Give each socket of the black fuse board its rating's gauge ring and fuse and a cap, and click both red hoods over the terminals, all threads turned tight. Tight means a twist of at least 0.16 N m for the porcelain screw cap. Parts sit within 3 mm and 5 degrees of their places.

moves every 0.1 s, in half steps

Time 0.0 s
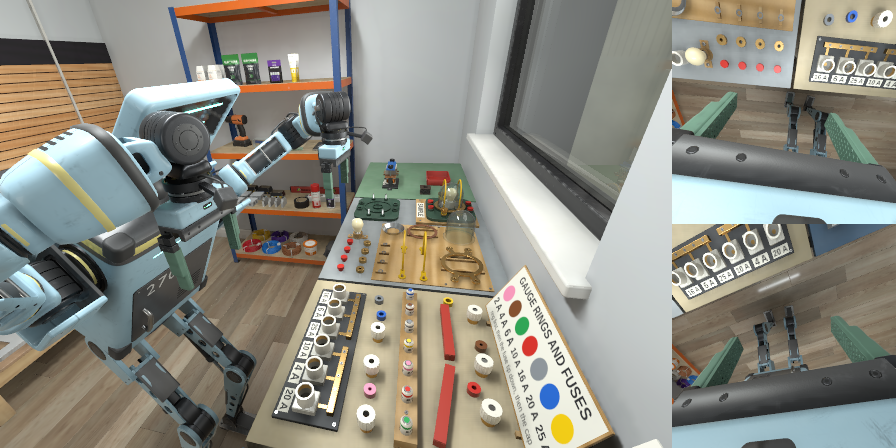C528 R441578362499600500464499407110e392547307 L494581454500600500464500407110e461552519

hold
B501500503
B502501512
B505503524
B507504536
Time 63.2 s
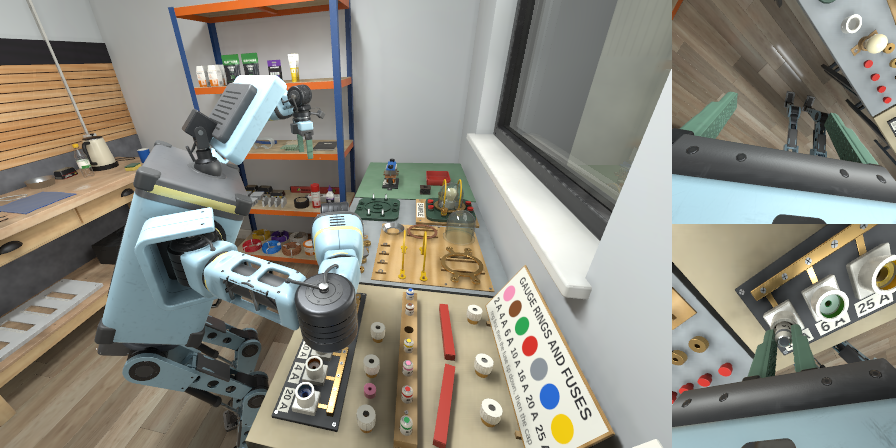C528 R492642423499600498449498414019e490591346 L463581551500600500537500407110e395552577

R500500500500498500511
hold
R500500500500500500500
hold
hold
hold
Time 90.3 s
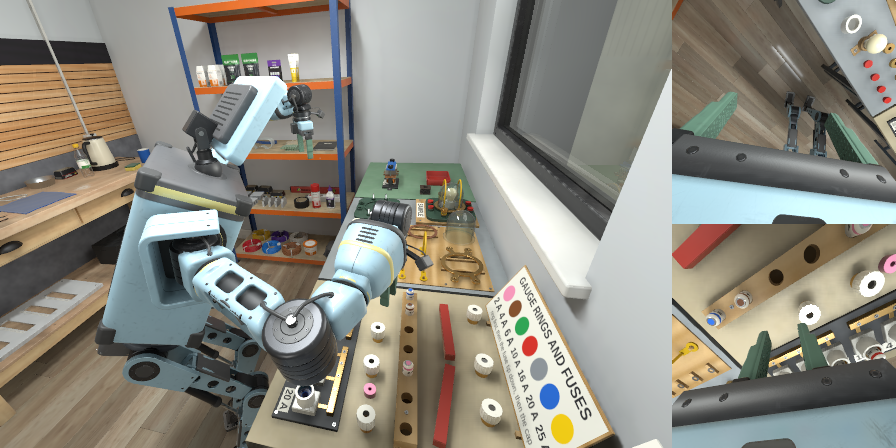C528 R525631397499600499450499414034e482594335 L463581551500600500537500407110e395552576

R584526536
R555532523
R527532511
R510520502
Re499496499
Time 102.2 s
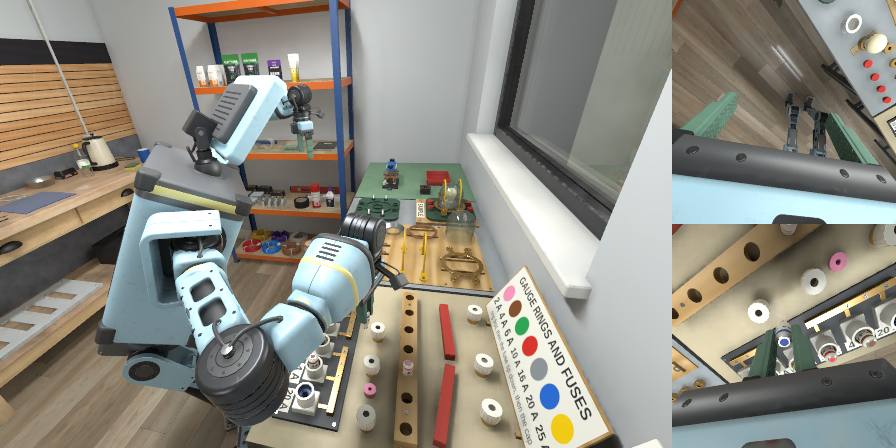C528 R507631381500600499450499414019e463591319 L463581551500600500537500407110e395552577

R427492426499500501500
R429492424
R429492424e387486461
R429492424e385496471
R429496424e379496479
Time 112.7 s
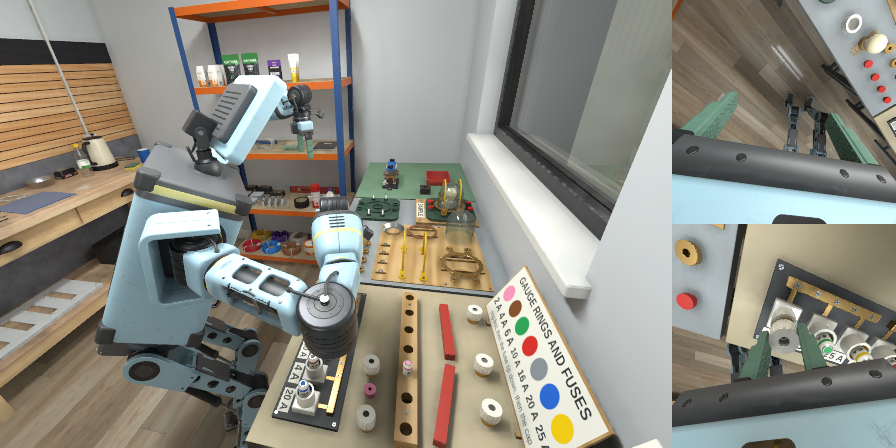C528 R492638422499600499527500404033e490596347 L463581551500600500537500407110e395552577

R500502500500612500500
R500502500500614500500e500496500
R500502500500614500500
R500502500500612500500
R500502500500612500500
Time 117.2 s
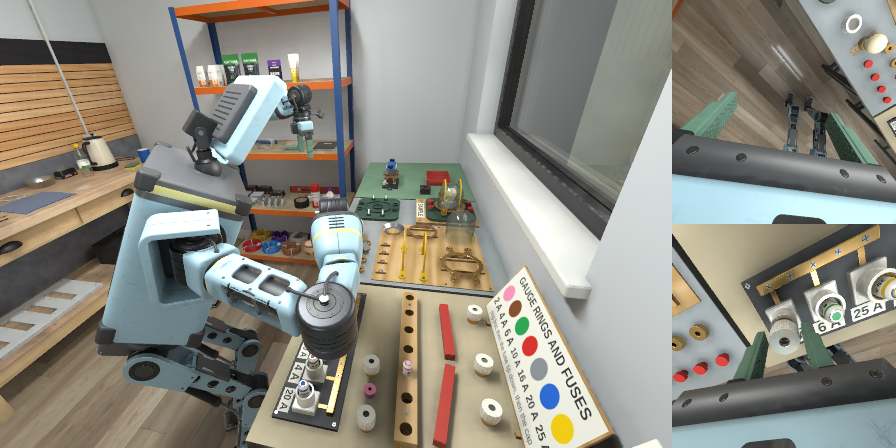C528 R492639423500600500468500405042e490596346 L463581551500600500537500407110e395552577

R500500500500386500500
R500500500500388500500e500498500
R500500500500388500500
R500500500500404500460
R500500500500480500460
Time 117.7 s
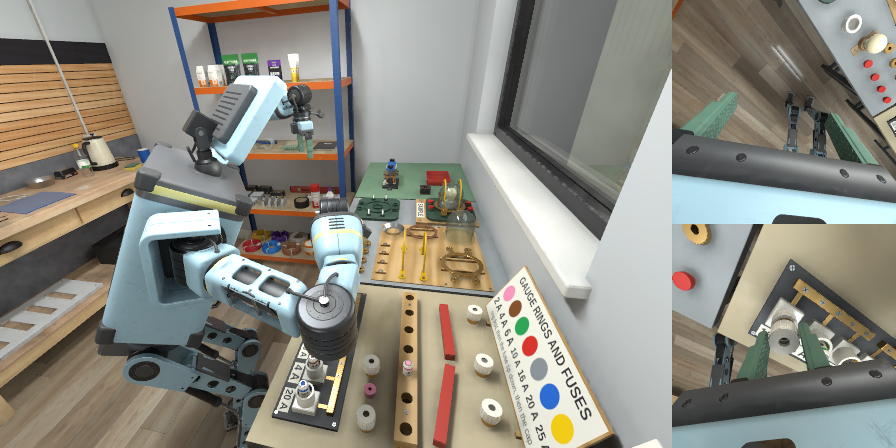C528 R492639423500600500555500416037e490597346 L463581551500600500537500407110e395552577

R500500500500562500463
R500500500500604500500e500494500
R500500500500614500500
R500500500500614500500
R500500500499614501500
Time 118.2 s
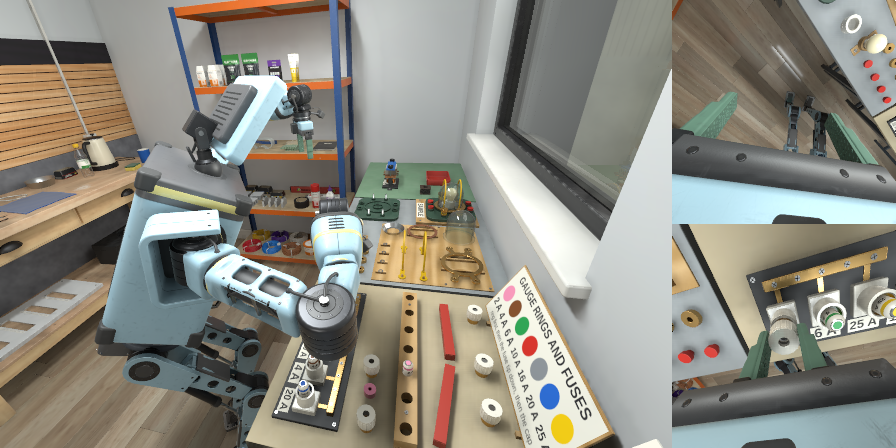C528 R492639422500600500465500406033e490597346 L463581551500600500537500407110e395552576

R500500500500612500500e500496500
R500500500500612500500
R500500500500614500500
R500500500500614500500e500496497
R501500501501612501500
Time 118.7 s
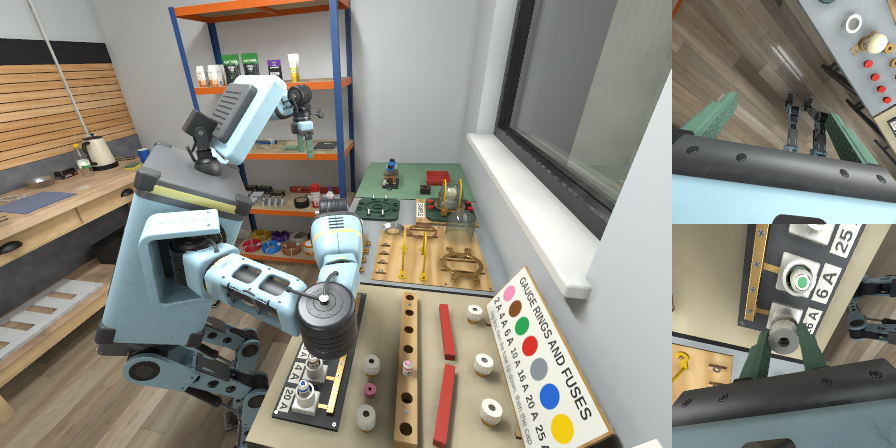C528 R492639422500600499401500483033e490596346 L463581551500600500537500407110e395552577

R501500501501612501500
R501500501500614500500
R501500501500614500500e500496497
R501500501501614501500
R501500501500612500500
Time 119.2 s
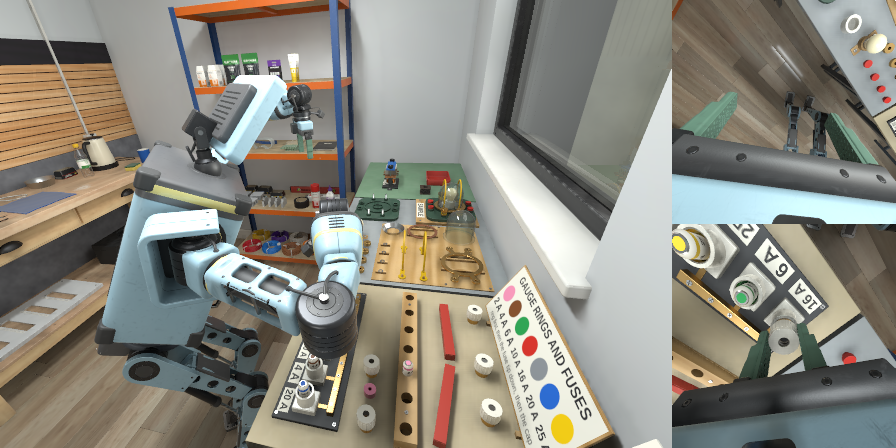C528 R492639422500600499436500577033e490595346 L463581551500600500537500407110e395552577

R501500501500612500500
R501500501501614499500e499496496
R501500501501614499500
R501500501500614500500
R501500501501612499500
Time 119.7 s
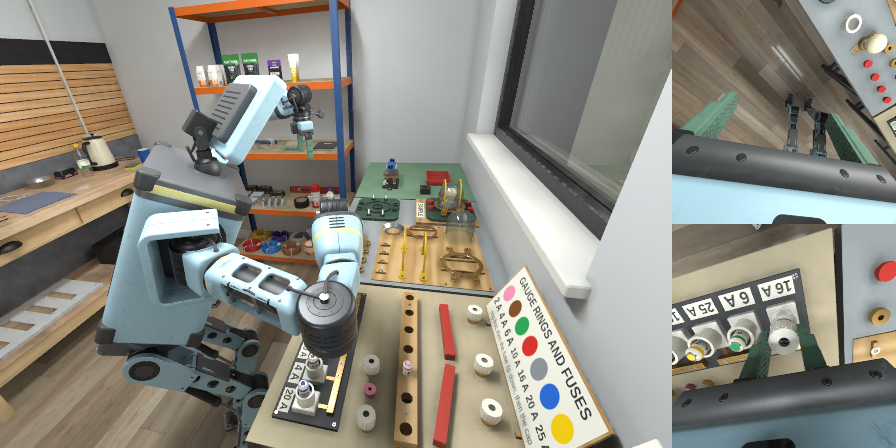C528 R492640422499600499534501594033e490596346 L463581551500600500537500407110e395552577

R501500501501612499500e499494496
R501500501500614500500
R501500501501606499500
R500500500501566499500
R500498500500524500500
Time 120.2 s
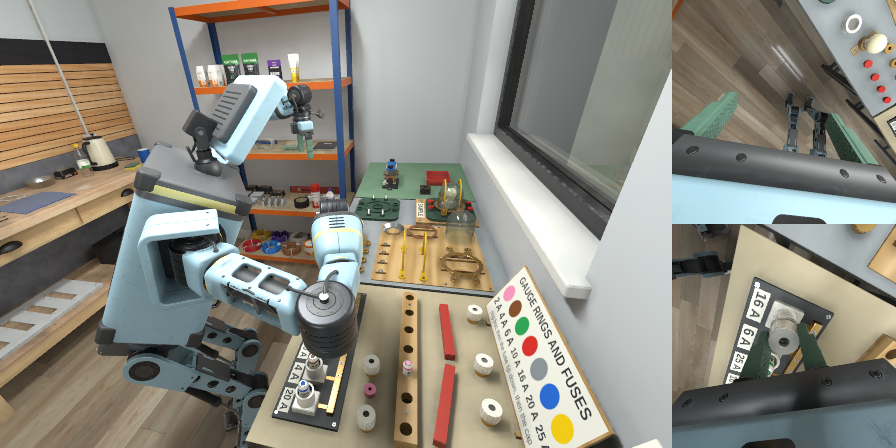C528 R492640423499600500592501539033e490595346 L463581551500600500537500407110e395552577

hold
hold
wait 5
R500496500500454500510
R500496500500408500509
R500500500500388500500e500494500
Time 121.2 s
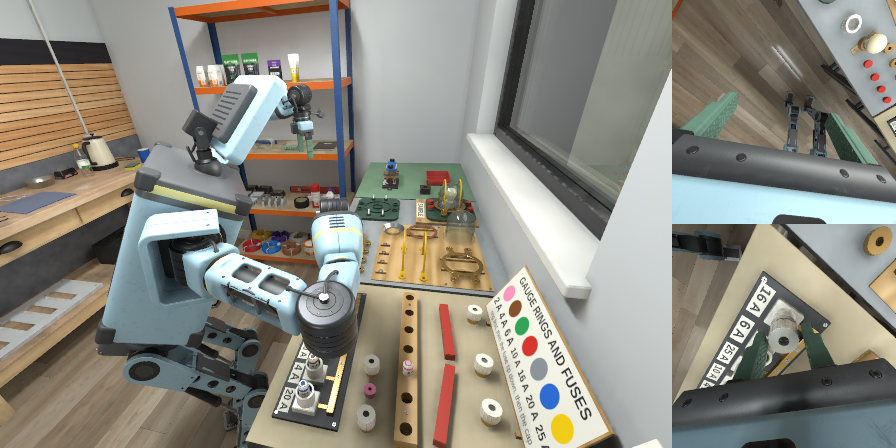C528 R492639423499600500575501567042e490595346 L463581551500600500537500407110e395552577

R500502500500386500500
R500500500501386499500
R500500500500388500500
R500500500500388500500
R500502500500388500500e500498500
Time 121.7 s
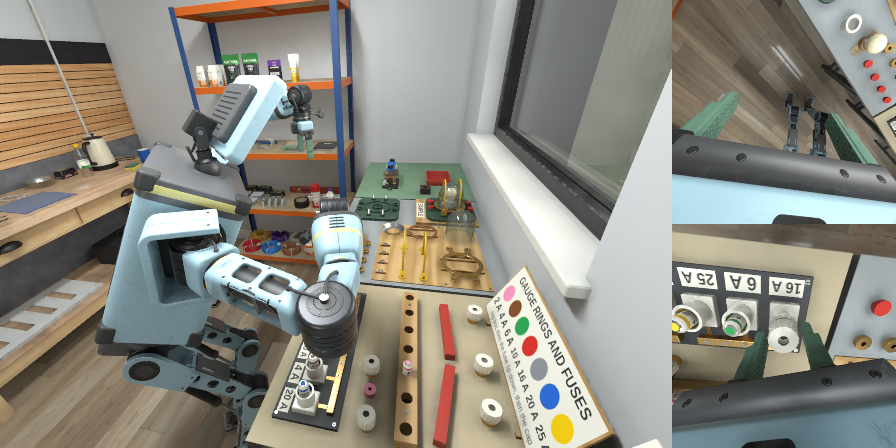C528 R492639423499600500490500600042e490596346 L463581551500600500537500407110e395552577

R499500499500386500500
R499500499500386500500
R500500500500388500500
R500500500500388500500
R500500500500386500500e500496500
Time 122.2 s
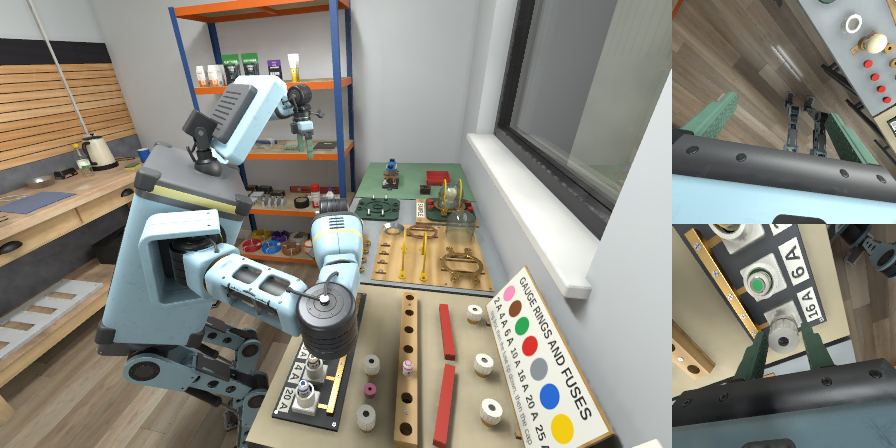C528 R492639422499600499409500541042e490596346 L463581551500600500537500407110e395552577

R500500500500388500500
R500500500500388500500
R500500500500386500500
R500500500500386500500
R500500500500388500500e500496500
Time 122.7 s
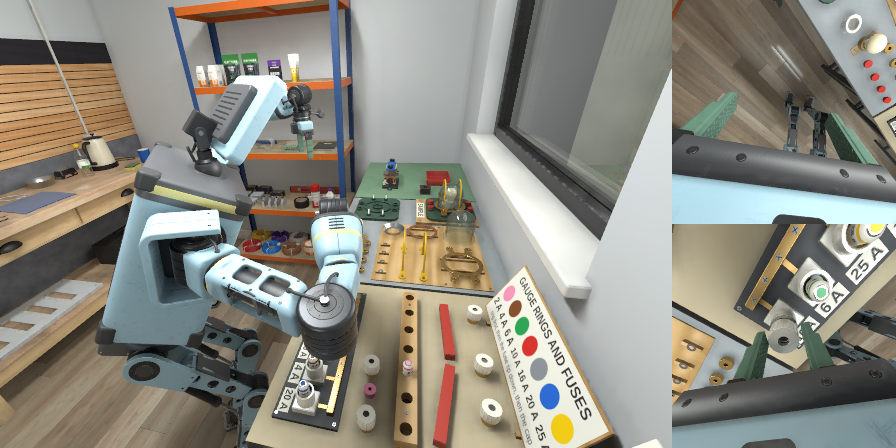C528 R492639422500600499419499441042e490597346 L463581551500600500537500407110e395552577

R500500500500388500500
R500500500500388500500
R500500500500388500500
R500500500500388500500e500498503
R500500500500386500500
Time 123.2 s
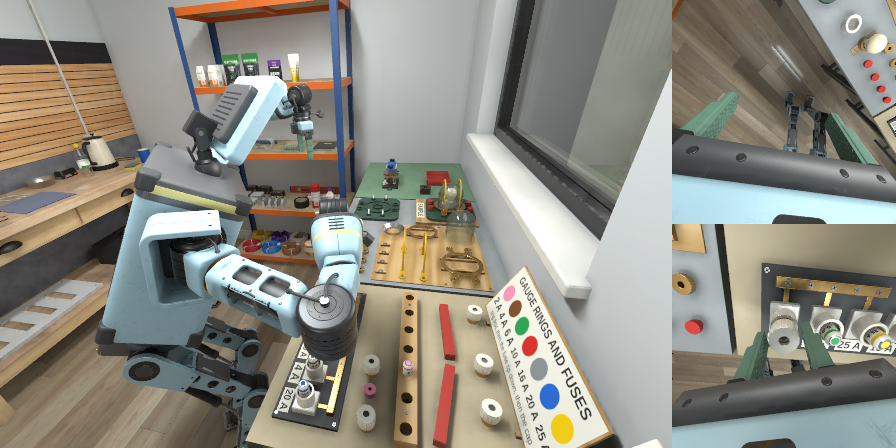C528 R492639423500600500520500402042e490597346 L463581551500600500537500407110e395552576

R500500500500402500460
R500500500500480500460
R500500500500564500463
R500500500500606500500e500494500
R500500500500612500500
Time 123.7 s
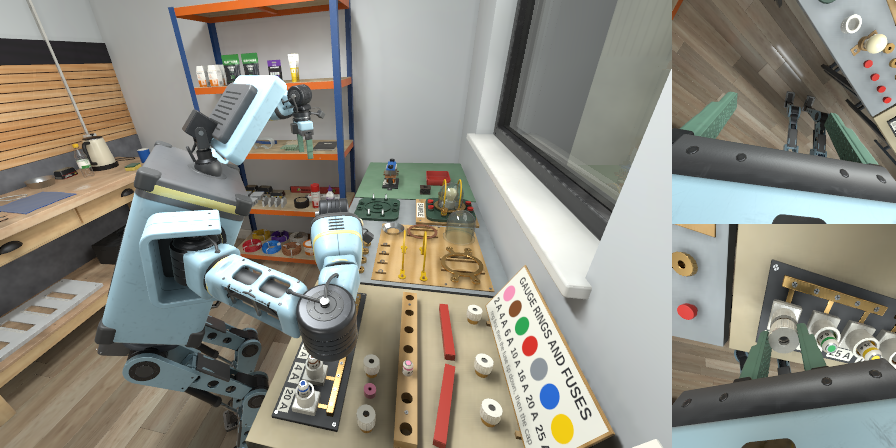C528 R492639422500600500517500401032e490597346 L463581551500600500537500407110e395552577

R500500500500612500500
R500500500500614500500
R500500500500614500500e500496497
R500500500500612500500
R500500500500612500500
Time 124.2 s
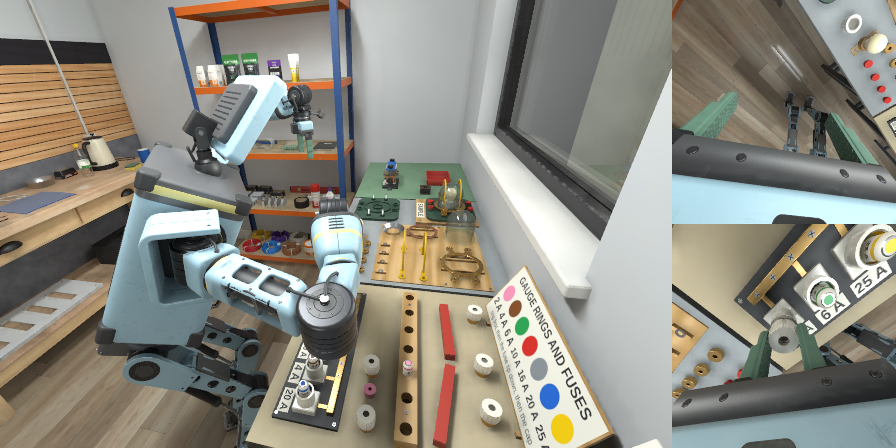C528 R492639423500600499430500428032e490596346 L463581551500600500537500407110e395552577

R500500500500614500500
R500500500500614500500e500494500
R500500500500614500500
R500500500500612500500
R500500500500612500500
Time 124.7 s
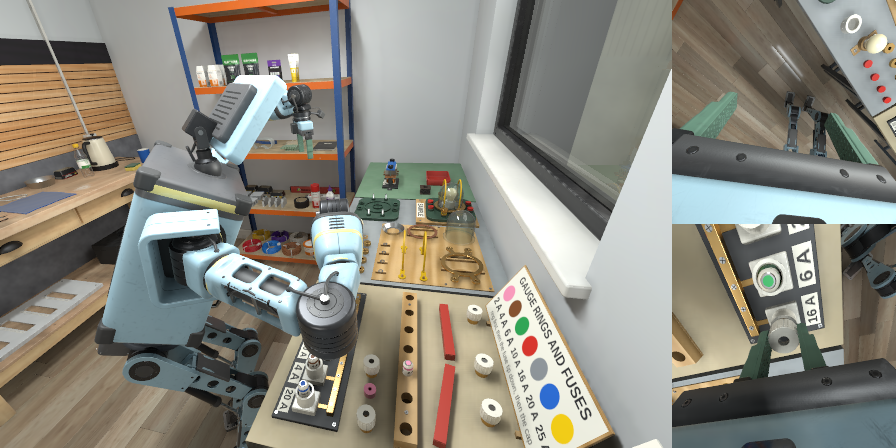C528 R492640423500600499406500534032e490596346 L463581551500600500537500407110e395552577

R500500500500614500500e500496497
R500500500501614499500
R500500500500614500500
R500500500500612500500
R500500500501612499500e499494501
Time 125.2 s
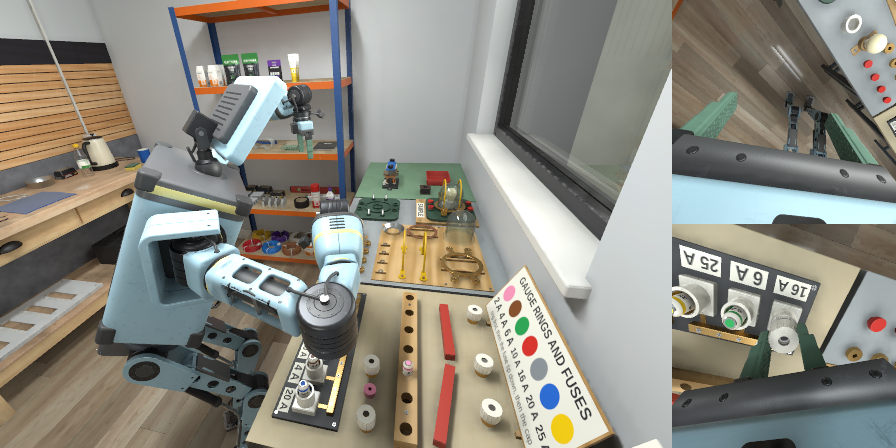C528 R492640422499600499483500599032e490596346 L463581551500600500537500407110e395552576

R500500500500614500500
R499500501500612500500
R499500501500612500500
R499500501500612500500e500496500
R499500501500606500500
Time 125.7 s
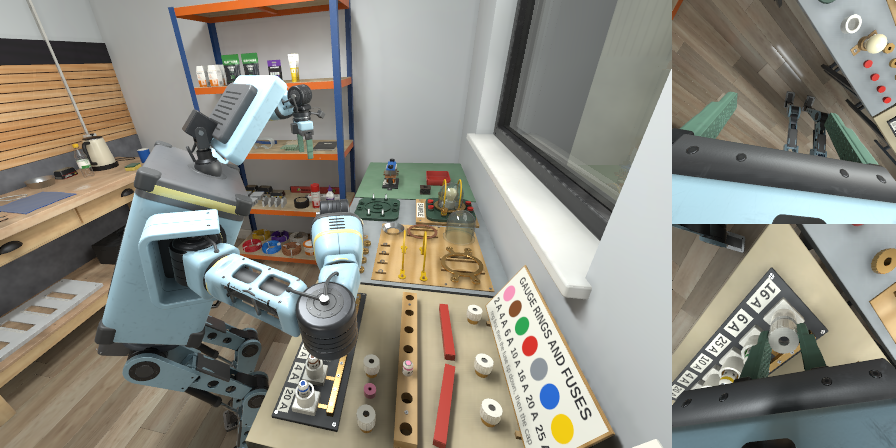C528 R492640422499600500577501564032e490596346 L463581551500600500537500407110e395552577

R499500501500566500500
R500500500500524500500
hold
hold
hold
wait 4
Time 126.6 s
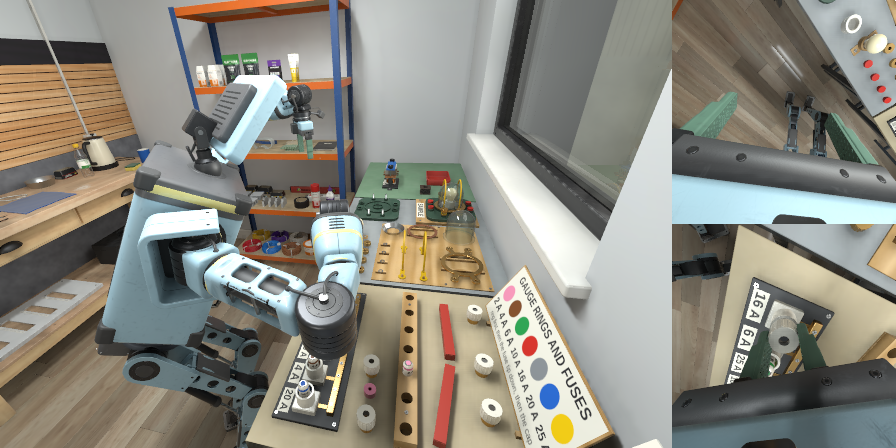C528 R492640422499600500592501539032e489595346 L463581551500600500537500407110e395552577

R499502501500454500510
R499502501500408500500
R500500500500388500500e501498504
R500500500500386500500
R500500500500386500500
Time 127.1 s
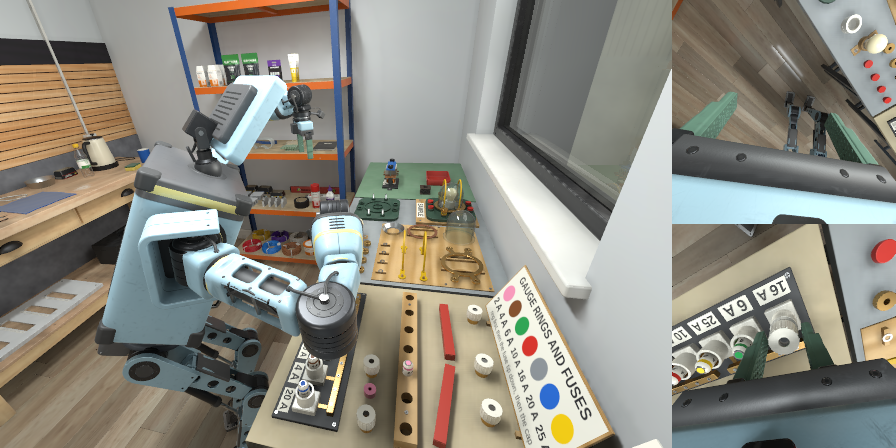C528 R492640423499600499531501595042e490596346 L463581551500600500537500407110e395552577

R500500500501388499500
R501500499501388499500e499496501
R500500500500388500500
R500500500500386500500
R500500500500386500500
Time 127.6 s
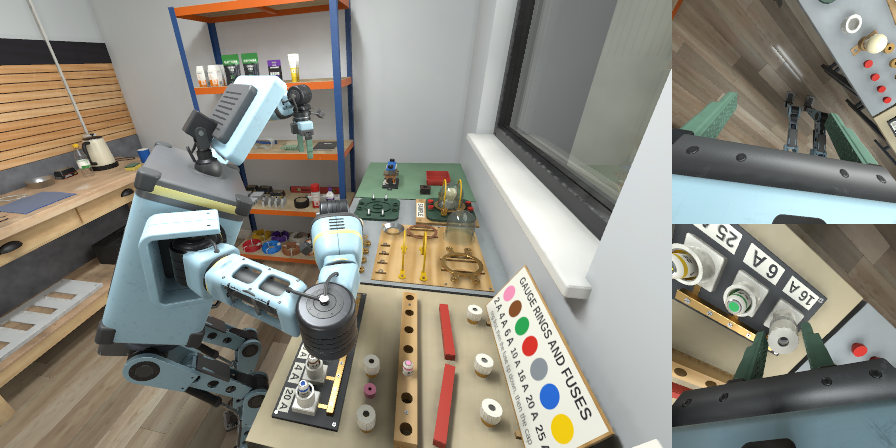C528 R492640423499600500433500574042e490596346 L463581551500600500537500407110e395552577

R500500500500388500500e500496500
R500500500500388500500
R500500500500388500500
R500500500500388500500
R500500500500388500500
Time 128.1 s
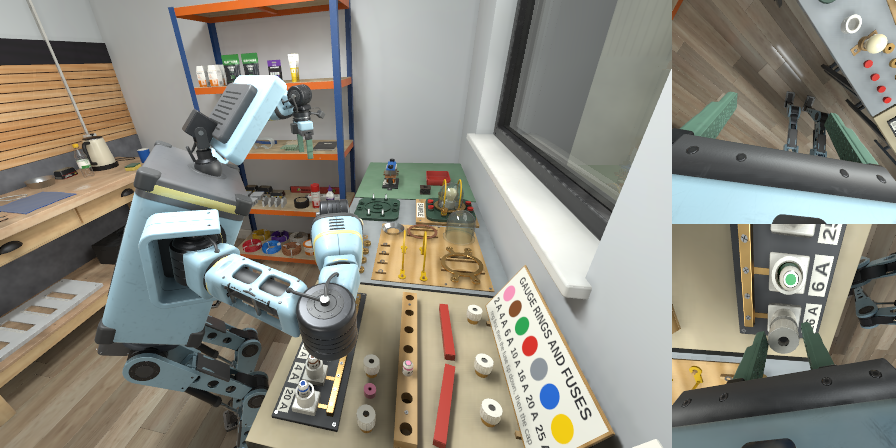C528 R492640423499600500402499480042e490597346 L463581551500600500537500407110e395552577

R500500500500386500500e500496497
R500500500500386500500
R500498500500388500500
R500500500500388500500
R500500500500386500500e500498500
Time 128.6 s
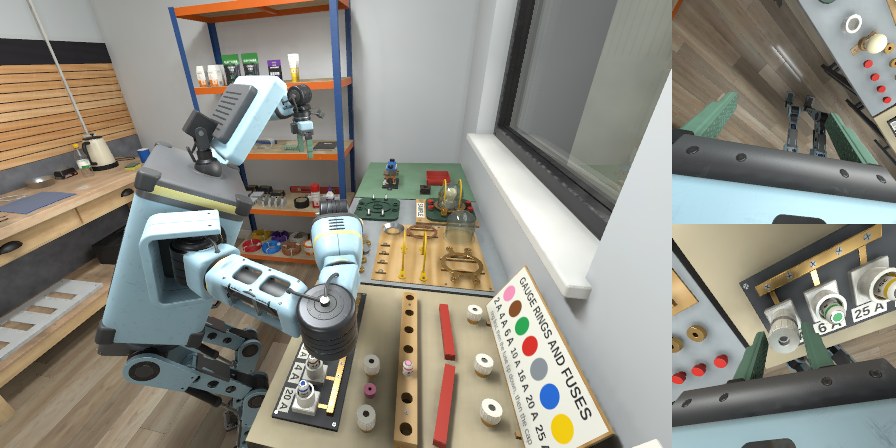C528 R492640423500600500459499409042e490597346 L463581551500600500537500407110e395552577

R500500500500386500500
R500500500500388500500
R500500500500388500500
R500500500500402500460
R500502500500480500460e499496496
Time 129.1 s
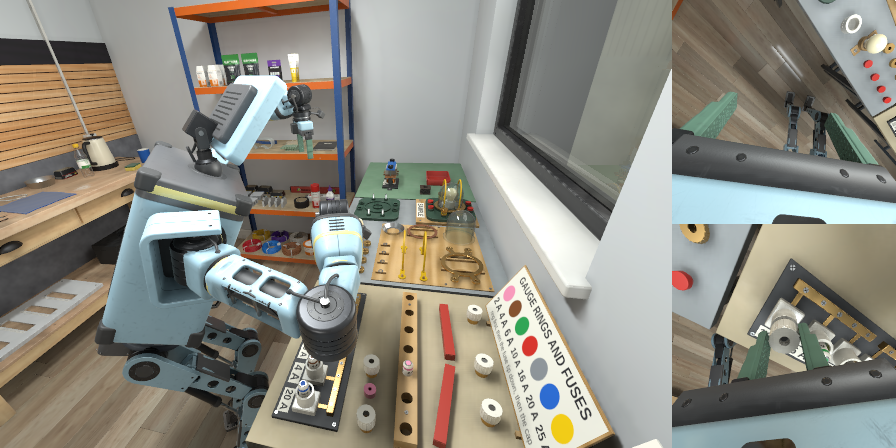C528 R492640423500600500555500416035e490597346 L463581551500600500537500407110e395552577

R500502500500564500464
R500502500500606500500
R500502500500612500500
R500502500500614500500e500496500
R500502500500614500500
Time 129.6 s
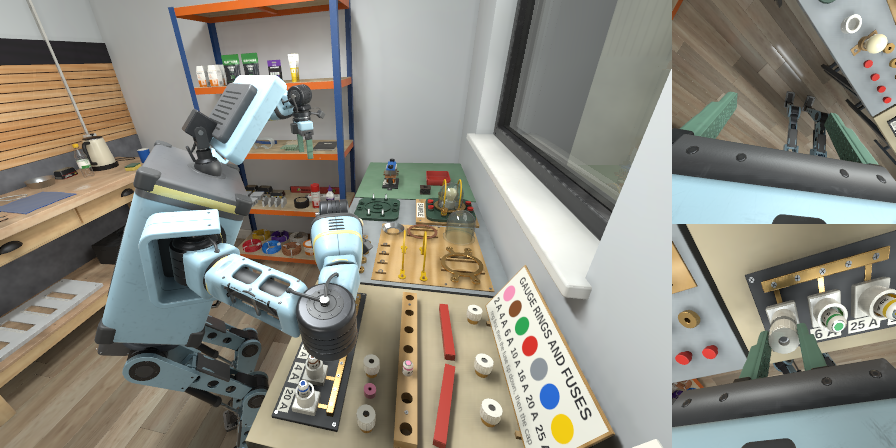C528 R492640422500600500465499406032e490597346 L463581551500600500537500407110e395552577

R500502500500612500500
R500502500500612500500
R500502500500614500500e500496500
R500500500500614500500
R500500500500612500500
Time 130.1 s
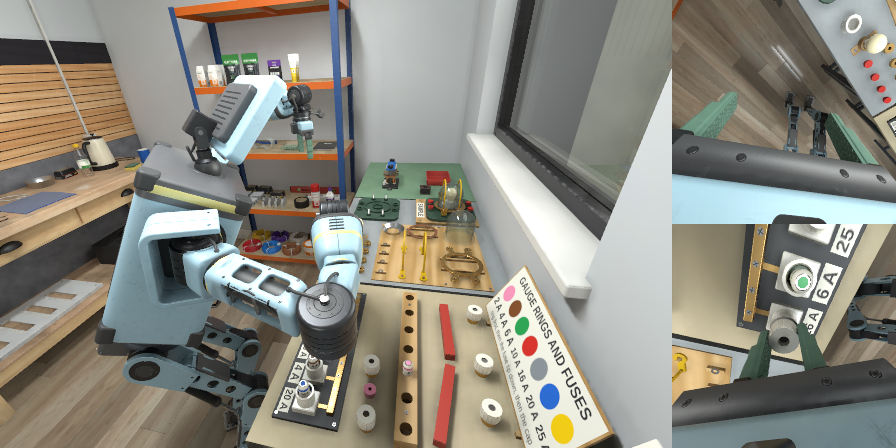C528 R492640423500600499401499483032e490596346 L463581551500600500537500407110e395552577

R500500500500612500500
R500500500500614500500e500496497
R500500500500614500500
R500500500500614500500
R500500500500612500500
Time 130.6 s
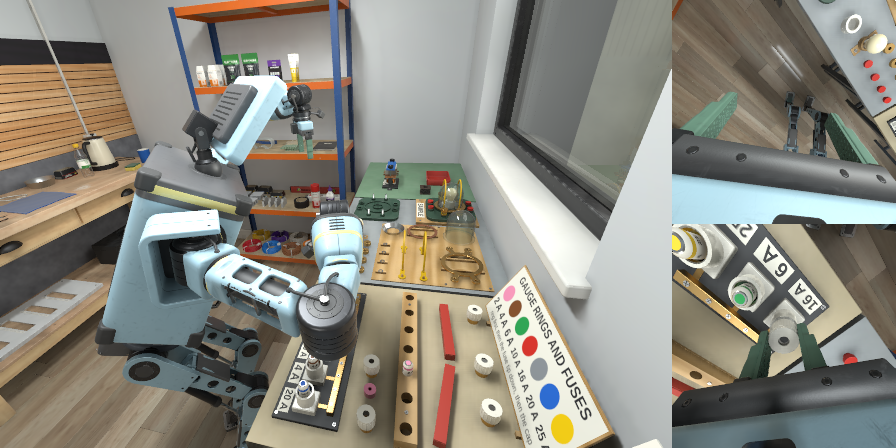C528 R492640422499600500436500577032e490596346 L463581551500600500537500407110e395552577

R500500500500612500500e500496500
R500500500500612500500
R500500500500614500500
R500500500500614500500
R500500500500614500500e500496503
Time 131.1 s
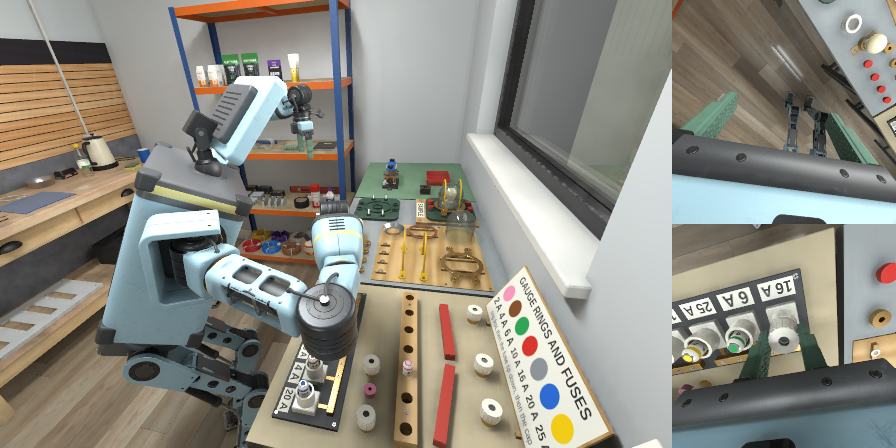C528 R492641422499600500523501597033e490596346 L463581551500600500537500407110e395552576

R500500500500616500500
R499500501500618500500
R499502501500608500500
R500502500500572500500e500494500
hold
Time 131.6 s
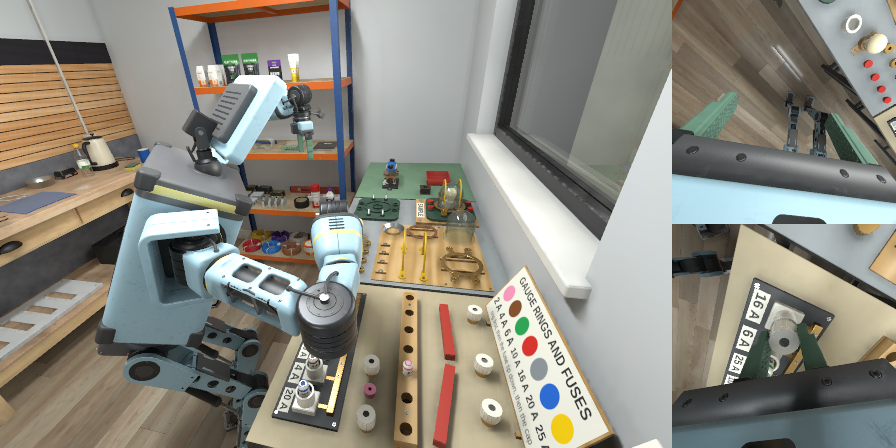C528 R492641423500600500591501541033e490596346 L463581551500600500537500407110e395552577

hold
hold
R501500499500502500512
hold
hold
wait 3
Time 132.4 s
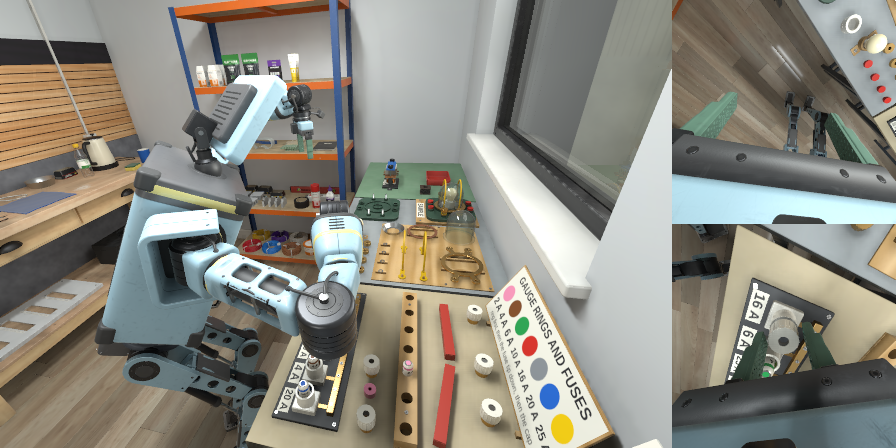C528 R492641422500600500592501538044e489595346 L463581551500600500537500407110e395552577

R499486501
R500472500500498500500
R502460493500494500500
R503456483500484500500
R509466466500460500500
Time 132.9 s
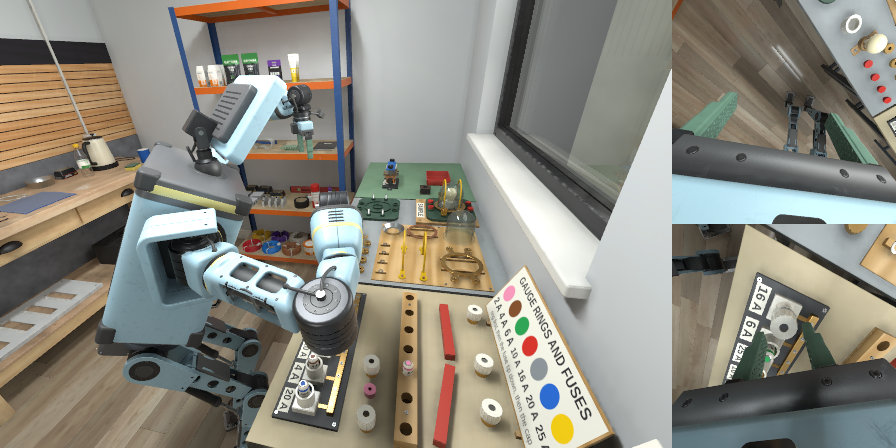C528 R492634421500600500591501542044e489592345 L463581551500600500537500407110e395552577

R514480451500432500500
R516494447500414500500
R514502448500406500500
R514504451500402500500
R513504452499400499500
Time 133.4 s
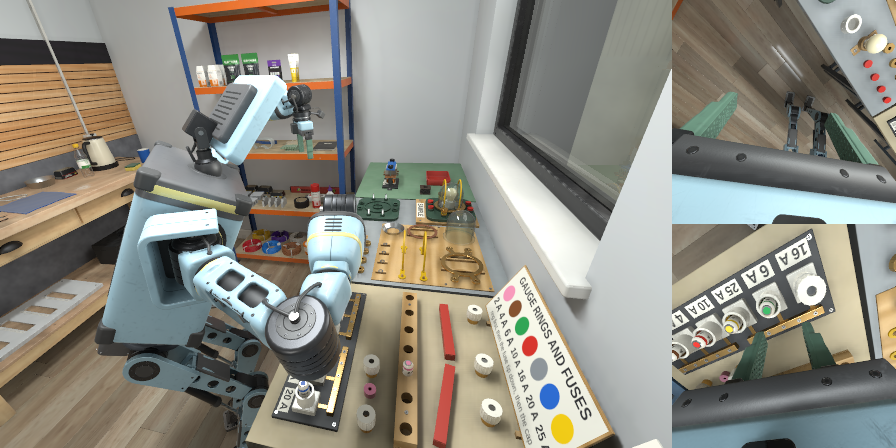C528 R496631408499600500534500594044e481593334 L463581551500600500537500407110e395552577

R514506451499400499500e464496462
R514506451500400500500e463492464
R514506451500402500500
R513506452500402500500
R513506452500402500500
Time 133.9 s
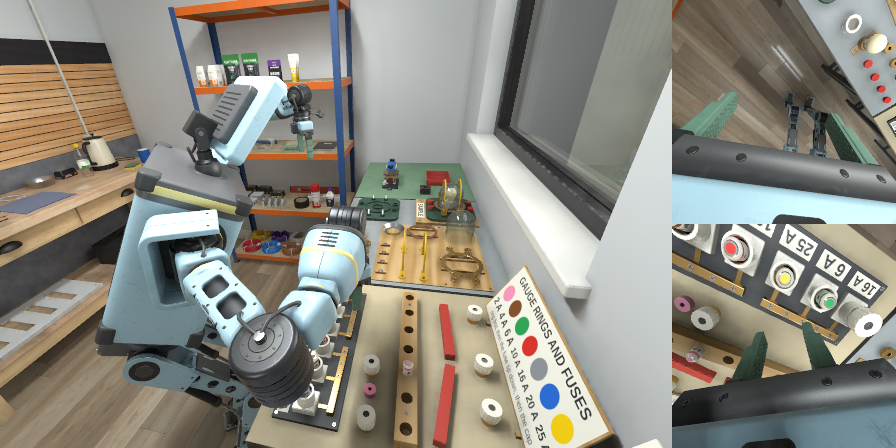C528 R500632396499600500454500589044e471592325 L463581551500600500537500407110e395552576

R516504452500400500500
R514506451499400499500
R514506451499400499500
R513506452500402500500
R514504454500404500500
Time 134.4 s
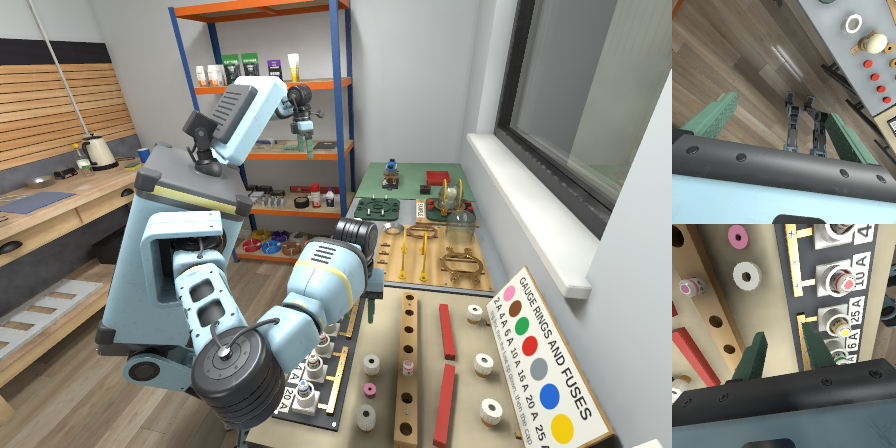C528 R504634382500600500400500509044e461591318 L463581551500600500537500407110e395552576

R514506454500404500500
R513508452500402500500
R513512452500404500500
R513520452499410499500
R513528455497422500500
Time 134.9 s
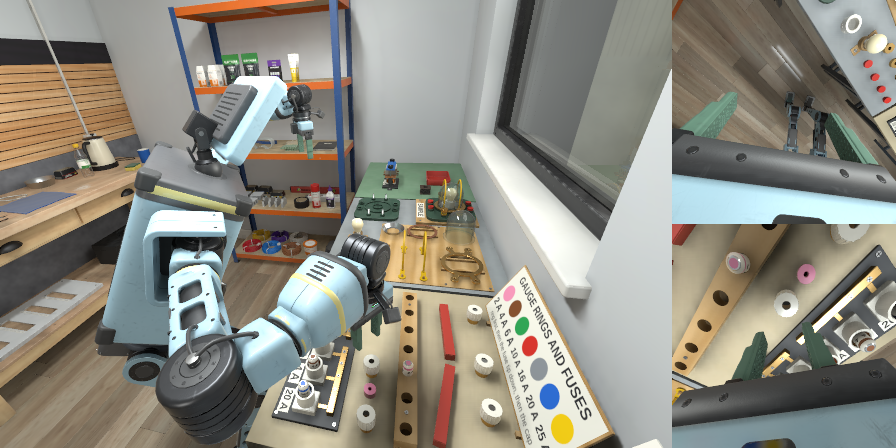C528 R507637369500600500429500429044e453590314 L463581551500600500537500407110e395552576

R509530469499448501500
R505528485500474500500
hold
R499504499500498500500
R500500500
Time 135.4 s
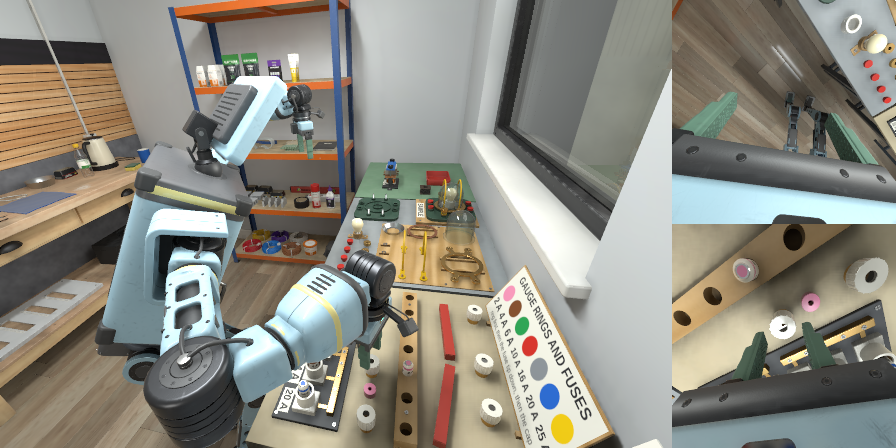C528 R509642364499600500449499414044e451589313 L463581551500600500537500407110e395552576

hold
R500504500
R500514500
R503524500
R503528500500498500500
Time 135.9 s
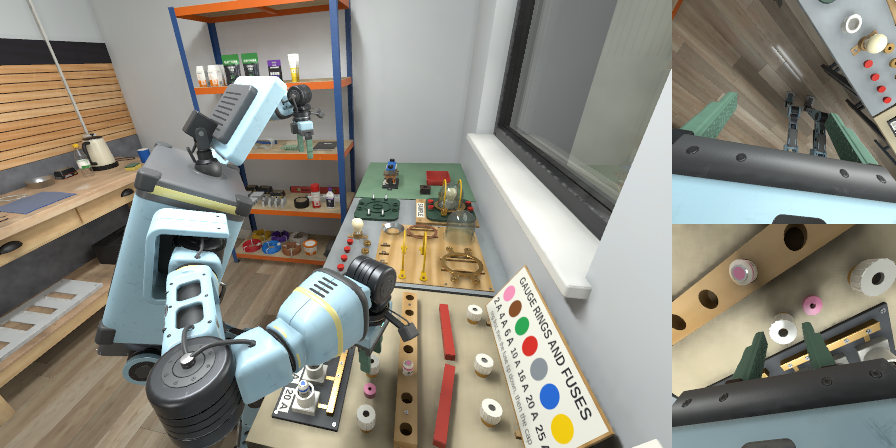C528 R509646364499600500449499414044e451589313 L463581551500600500537500407110e395552576

R501526501
R500522500
R500516500
hold
hold
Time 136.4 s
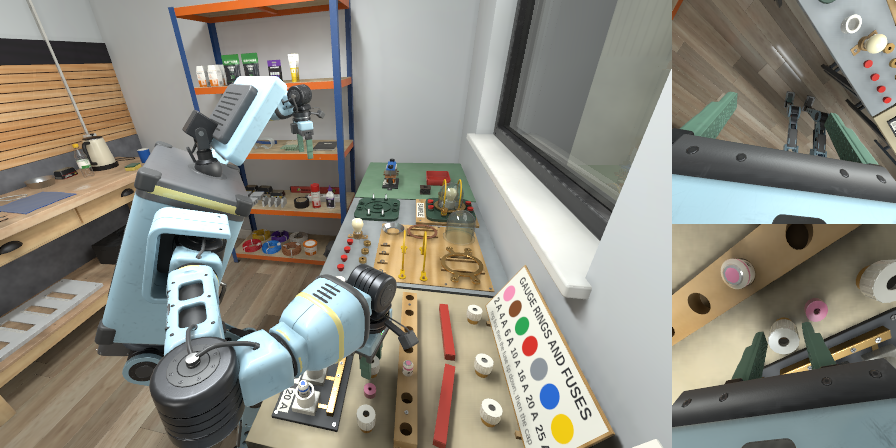C528 R509650364499600500450499413044e452590313 L463581551500600500537500407110e395552576

R500500500500500500460
R500500500500500500460
R500500500500500500464
hold
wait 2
R500486500
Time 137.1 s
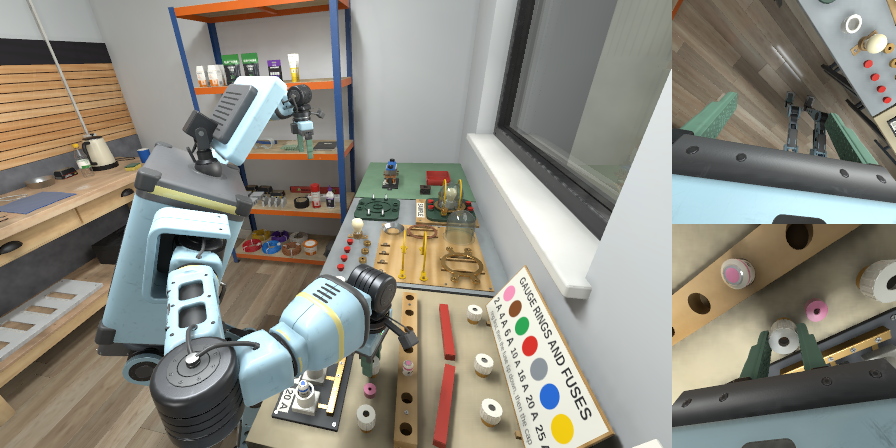C528 R509650364499600500450499413032e452590313 L463581551500600500537500407110e395552576

R498472504500498500500
R491458517500488500500
R485450531500476500500
R480454543500460500500
R476462553500446500500
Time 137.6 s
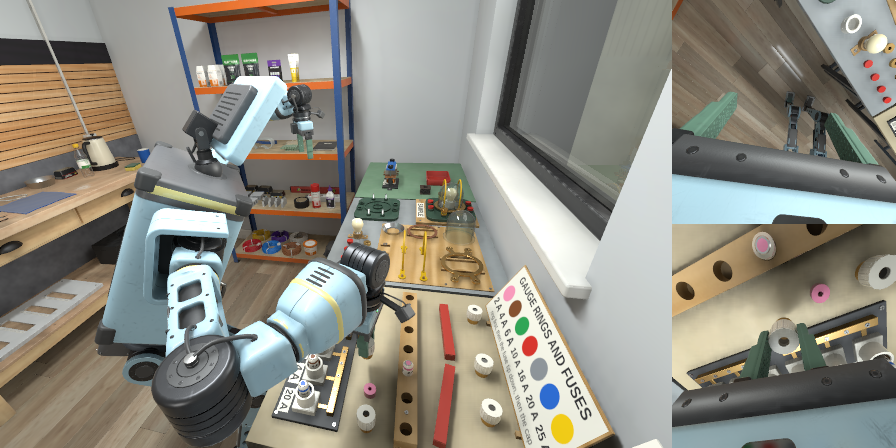C528 R506640370500600500466500406032e454590314 L463581551500600500537500407110e395552576

R474470557500438500500
R471474560501436501500
R471476560501436501500e538502519
R473476561500436500500e540498525 Le497496500
R473476561500438500500
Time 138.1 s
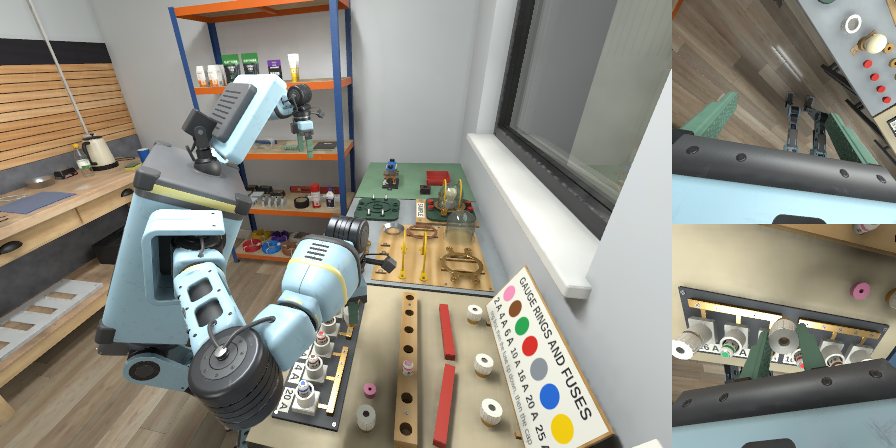C528 R499632386500600500524500403032e463591319 L463581551501600500537500407110e394551576

R471476560500438500500
R471476560500436500500
R471480560500438500500
R473490559499446501500
R474500554501456501500
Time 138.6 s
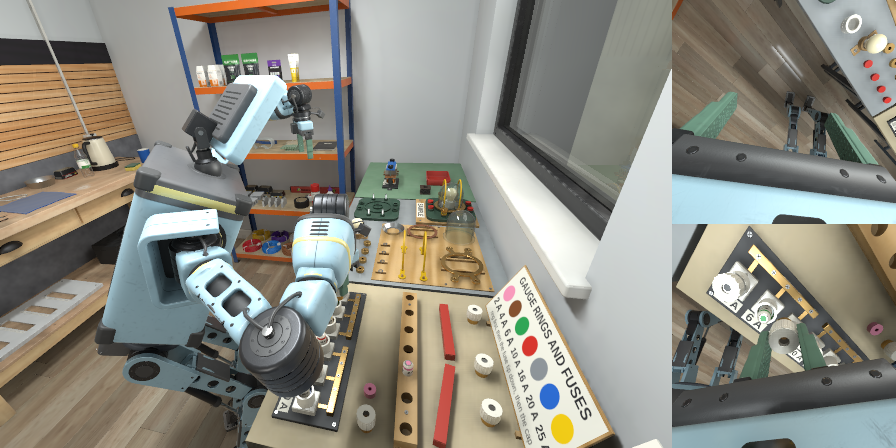C528 R491627402500600499573499431032e476592329 L463581551500600500537500407110e395552576

R483514538501472501500e523498522
R491520517500486500500e510502510
R497514506e503502503
Re500500500
hold
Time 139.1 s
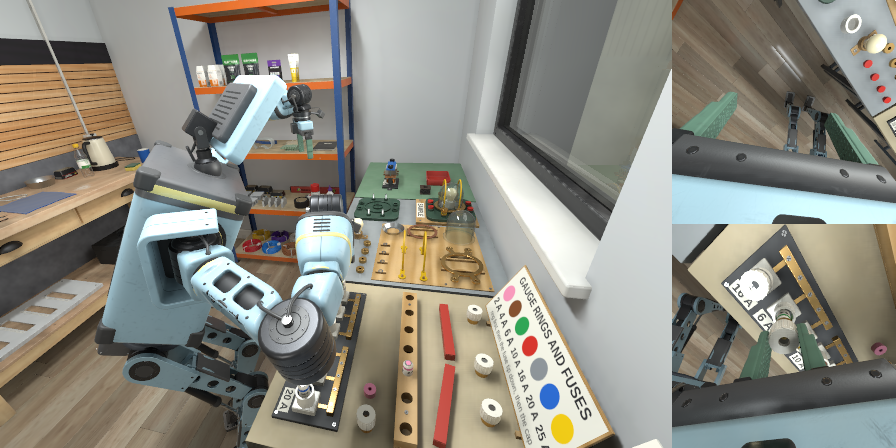C528 R489630408500600500582500443032e480592333 L463581551500600500537500407110e394551576

hold
R501510499500498500500
R501520499500496500500
R500526500500494500500
R500526500500494500500
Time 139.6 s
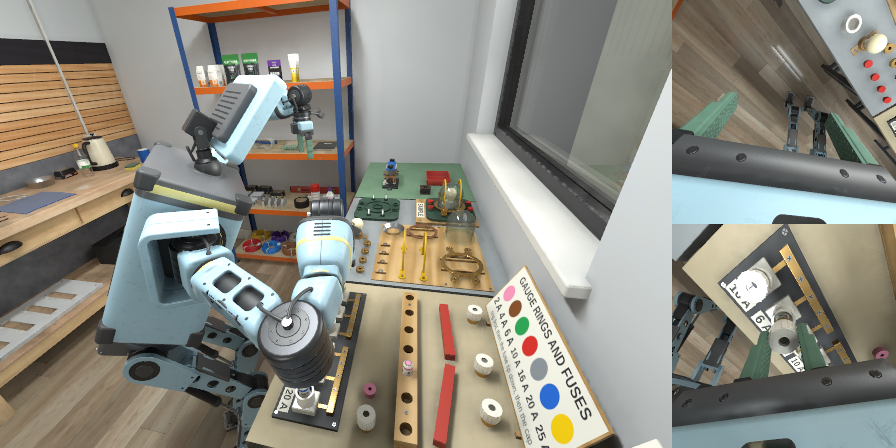C528 R489634407500600500583500445032e479593332 L463581551500600500537500407110e394551576

R500524500500494500500
R500518500500494500500
R500512500
R500508500500506500500
R500504500500546500500
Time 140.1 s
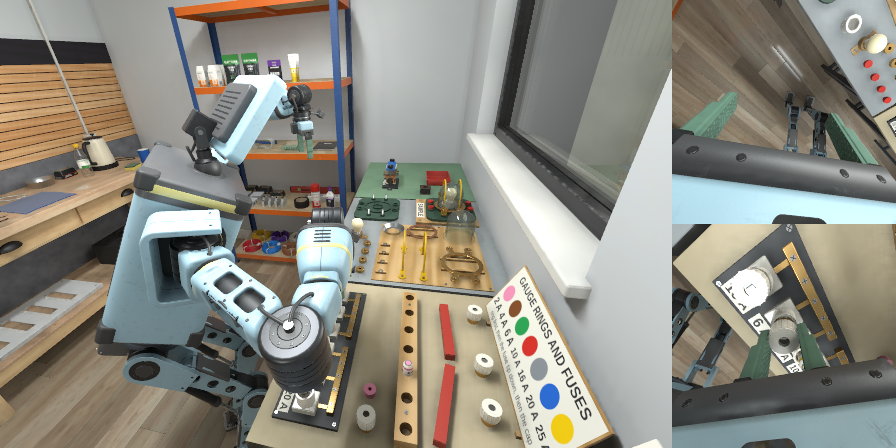C528 R489638407500600499584500446032e479595332 L463581551500600500537500407110e394551576

R501502499500588500500
R500502500500610500500
R500502500500614500500
R500502500500612500500e500496500
R500502500500612500500
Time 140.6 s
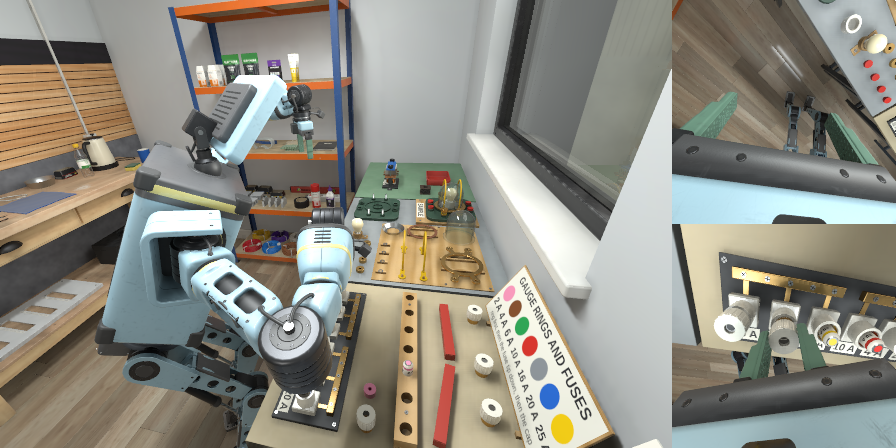C528 R489638407499600499507499400032e479595332 L463581551500600500537500407110e395552576

R500502500501614499500
R500502500500614500500
R500502500500612500500e499496499
R500502500500612500500
R500502500500614500500
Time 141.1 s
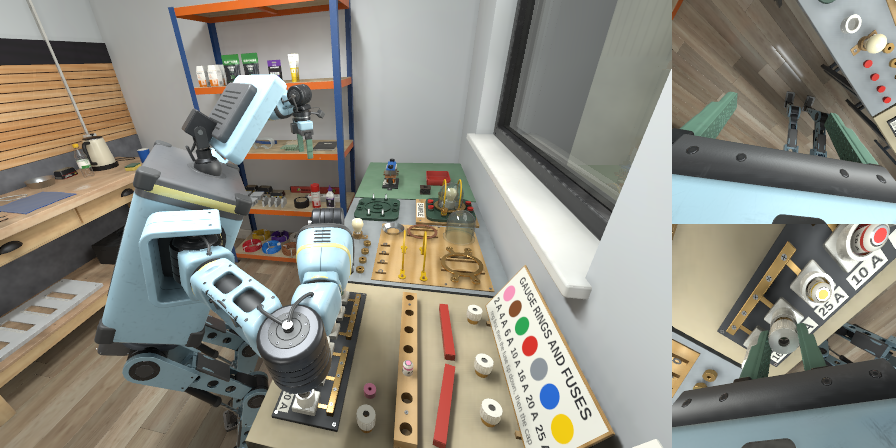C528 R489638407499600500424499436032e478594332 L463581551500600500537500407110e394551576

R500502500500614500500
R500502500500612500500
R500502500500612500500e500494500
R501502501500612500500
R501502501500614500500
